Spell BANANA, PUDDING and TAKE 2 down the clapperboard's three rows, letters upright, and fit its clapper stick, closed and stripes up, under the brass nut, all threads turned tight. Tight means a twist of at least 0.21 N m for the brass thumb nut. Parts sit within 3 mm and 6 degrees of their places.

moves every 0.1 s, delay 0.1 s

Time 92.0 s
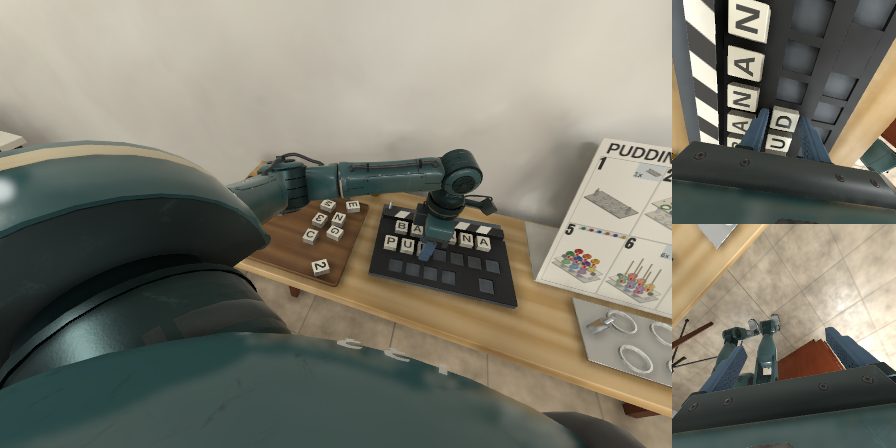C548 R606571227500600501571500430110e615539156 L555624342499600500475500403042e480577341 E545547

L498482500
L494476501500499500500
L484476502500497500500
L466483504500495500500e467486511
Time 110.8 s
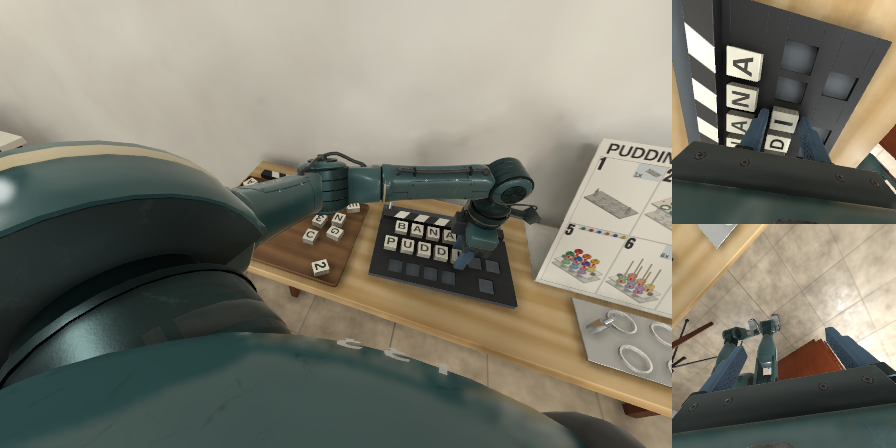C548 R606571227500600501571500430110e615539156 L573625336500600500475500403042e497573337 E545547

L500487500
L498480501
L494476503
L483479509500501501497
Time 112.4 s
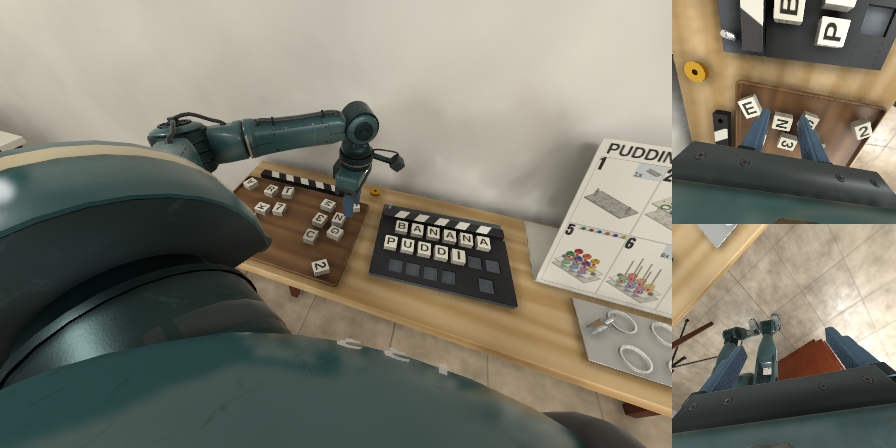C548 R606571228500600501571500430110e615539156 L512615367500600500463500407039e441561344 E545547

L487512507
L495509503
L498505501
L500502500
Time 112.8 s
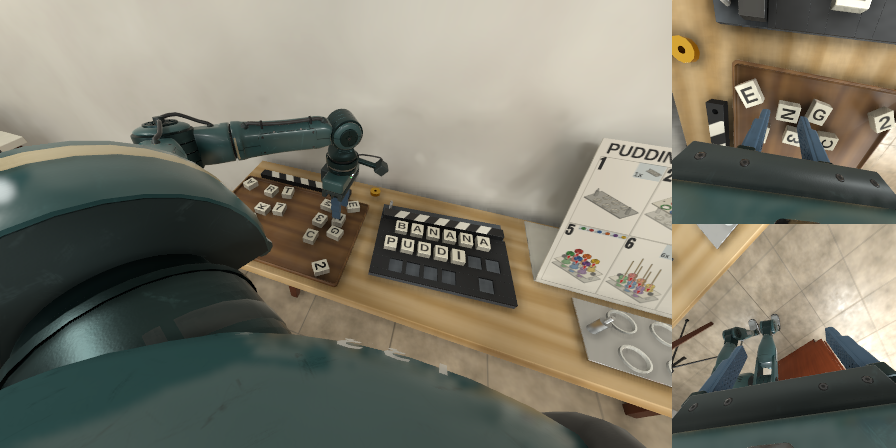C548 R606571227500600501571500430110e615539156 L506620370500600500462500407039e436560343 E545547

hold
hold
L499503497500499500500
L499505496
L499508497500499500500
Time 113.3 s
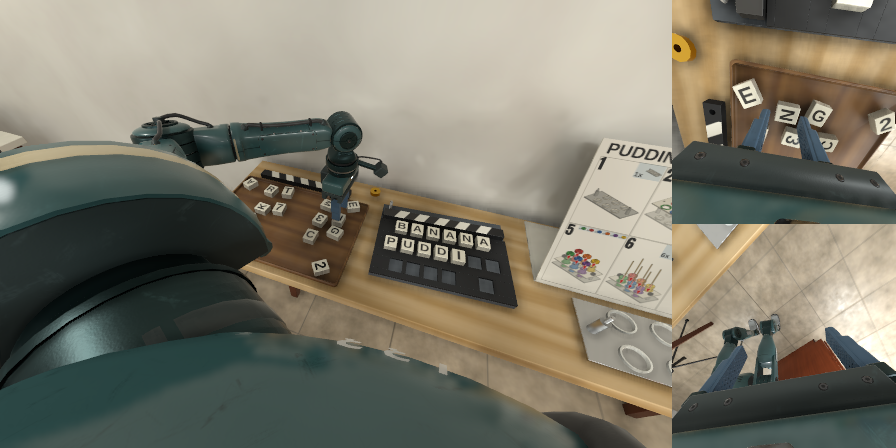C548 R606571228500600501571500430110e615539156 L506621369500600501463500407039e436560343 E545547

L499510499
L500511500
L500510500
L500507500
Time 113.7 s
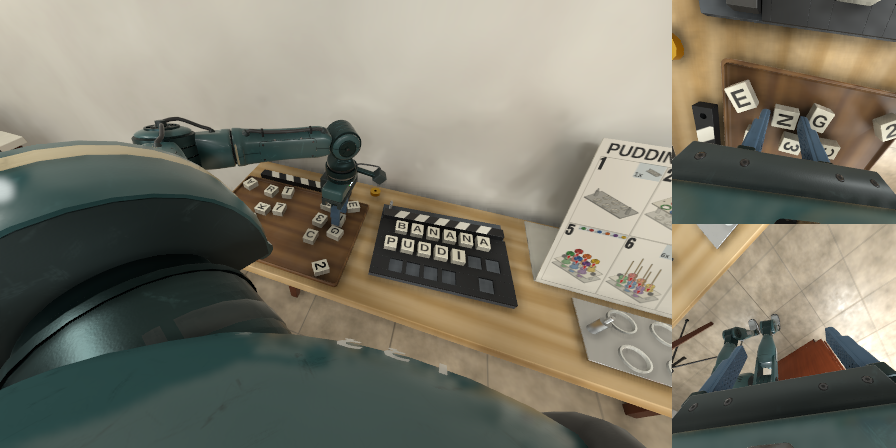C548 R606571228500600501571500430110e615539156 L506625369500600500464500407039e435562342 E545547

L500503500
hold
L500500500500500500489
hold
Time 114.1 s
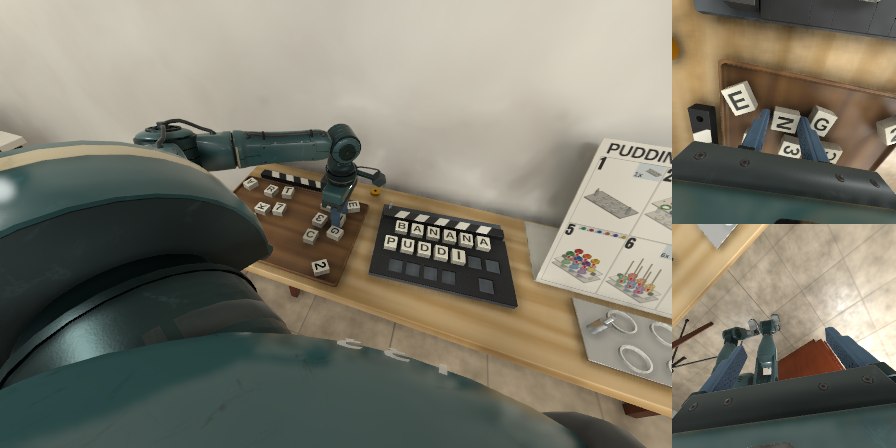C548 R606571228500600501571500430110e615539156 L506626369500600501464500407039e436562342 E545547

hold
hold
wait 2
L500490500
L501480500
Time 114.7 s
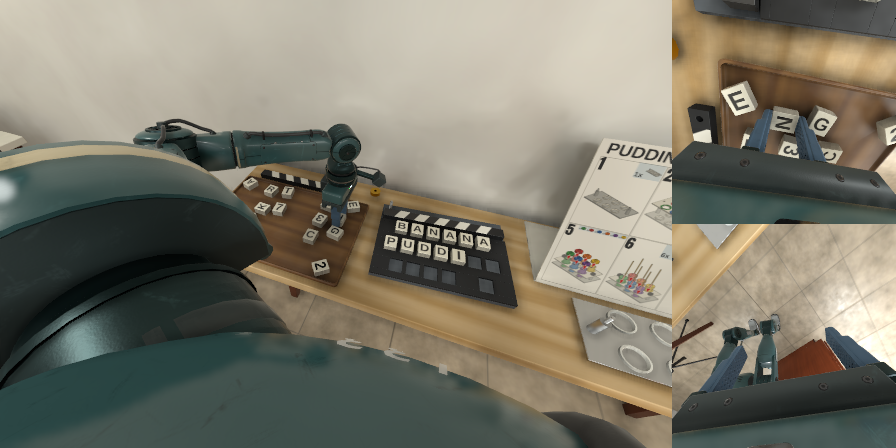C548 R606571227500600501571500430110e615539156 L506626369500600500464500407033e436562342 E545547

L504473498
L510472495
L524479489500499500500
L539487483500498500500
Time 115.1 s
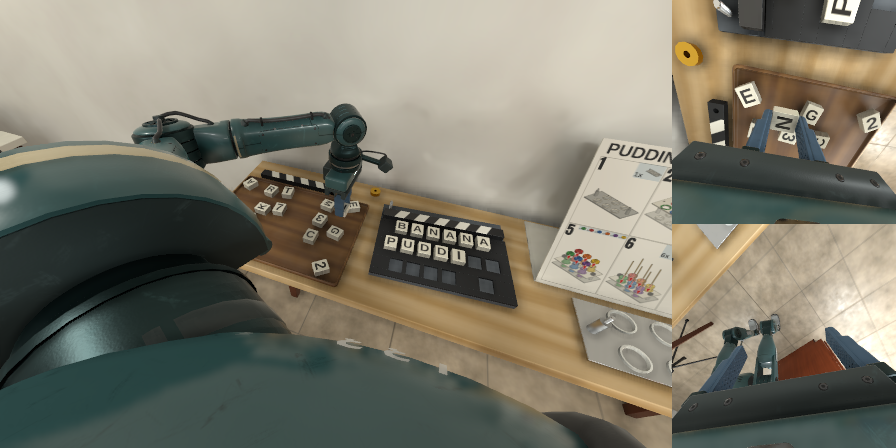C548 R606571228500600501571500430110e615539156 L509615367500600501464501407033e436560343 E545547

L548495479500498500500e542511509
L553499477500498500500
L554500476501498500500
L555500475501497500500
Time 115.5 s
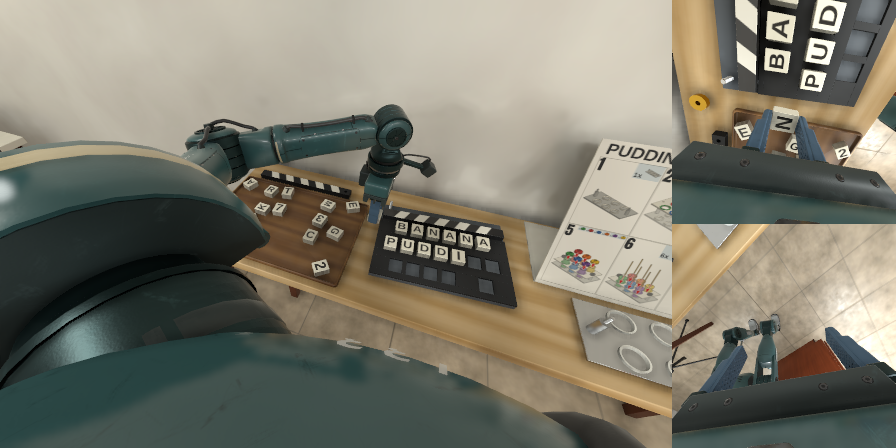C548 R606571228500600501571500430110e615539156 L530613358500600500467500406033e453565347 E545547

L555500476
L554500477500498499500
L554500476500498499500
L553499476501497499500
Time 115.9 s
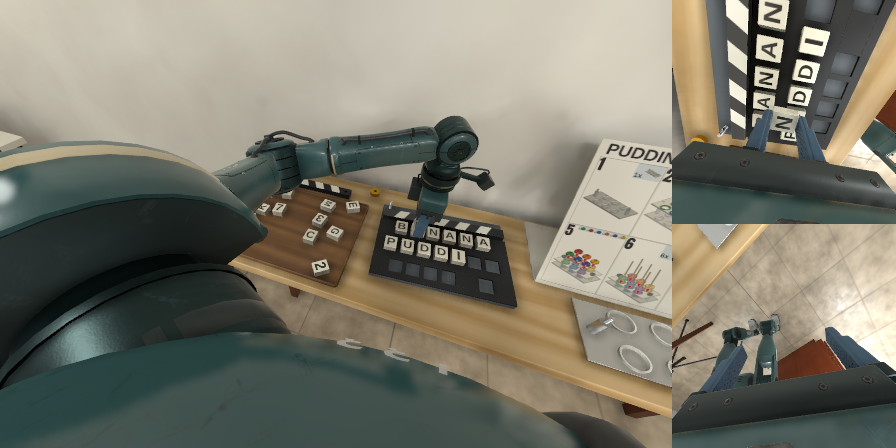C548 R606571227500600501571500430110e615539156 L553613347499600500470500405033e476569345 E545547

L553499476
L549501478500498500500e547494483
L540504483500498499500
L530508487
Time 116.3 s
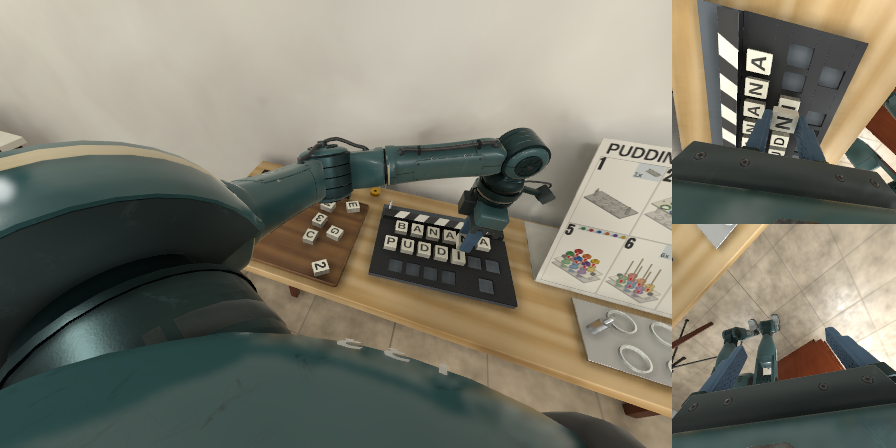C548 R606571227500600501571500430110e615539156 L575613337499600500474500404033e498568339 E545547

L518512492
L509514496
L503511499
L501506500
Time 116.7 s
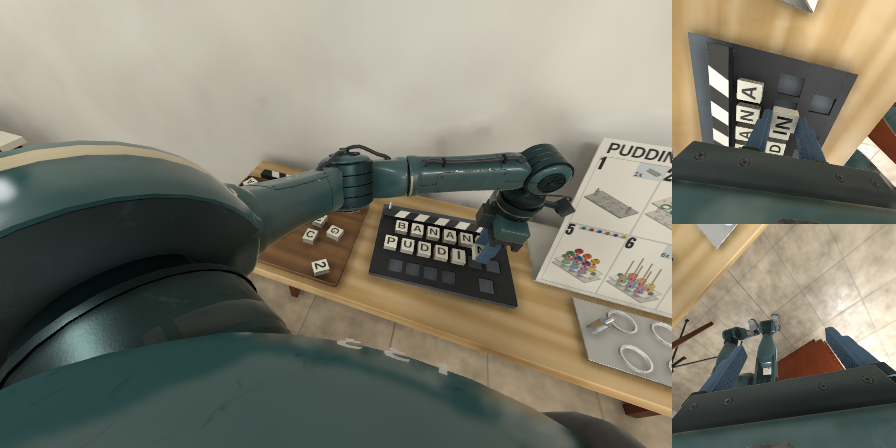C548 R606570228500600501571500430110e615539156 L582618334500600500474500403033e506568334 E545547

L500502500
hold
hold
L500503499500499500500
L500507499
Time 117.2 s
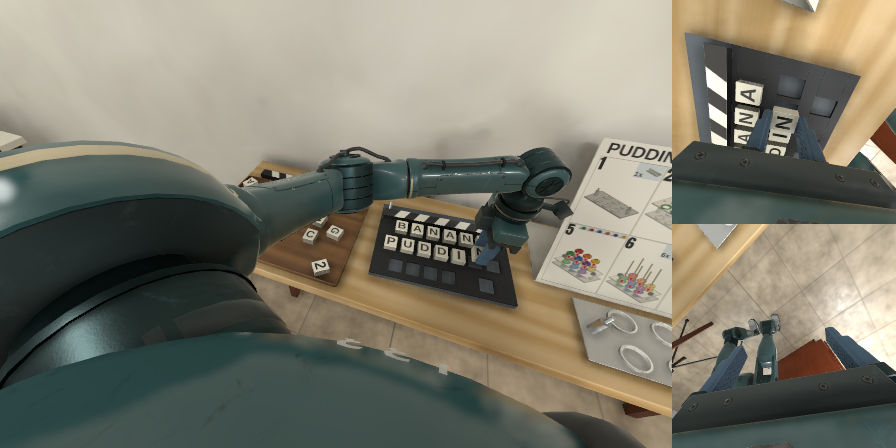C548 R606570228500600501571500430110e615539156 L582619334500600500474500403033e507569334 E545547

L500510499500499500500
L500511500
L500511500
L500509500
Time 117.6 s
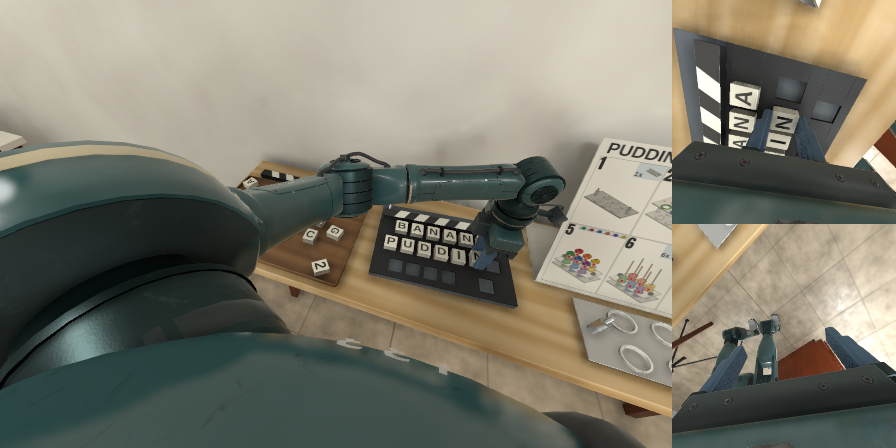C548 R606570227500600501571500430110e615539156 L582623334500600500475500403033e506571333 E545547

L500505500
hold
L500503500
hold
hold
L500500500
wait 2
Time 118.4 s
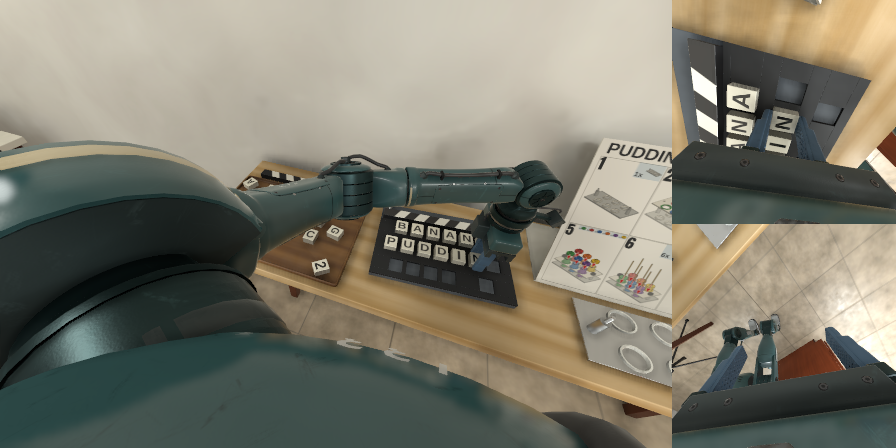C548 R606570228500600501571500430110e615539156 L582624334500600500475500403033e507571332 E545547

hold
L500500500500500500510
L500500500500500500509
hold
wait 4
